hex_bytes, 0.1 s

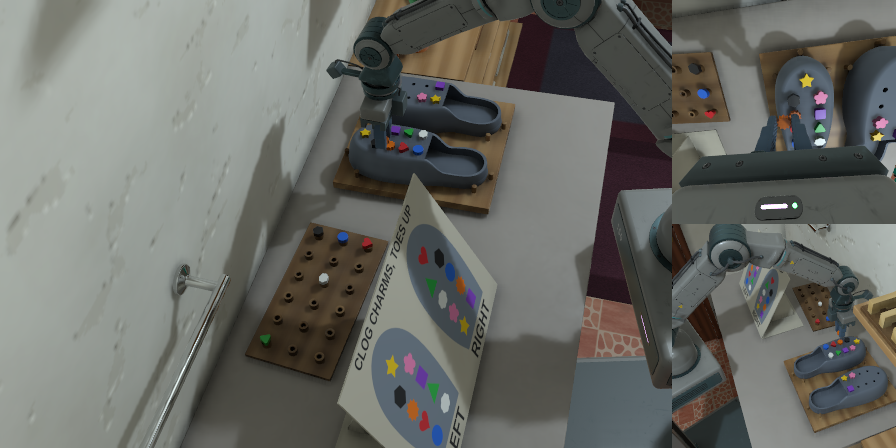R -5 1141 1141, 0 100 0, 32 0 95, 20. Base. Camera 1272, -6 77 63, 100 8 0

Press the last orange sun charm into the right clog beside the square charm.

7D191E7D58048007F2D7B800800800
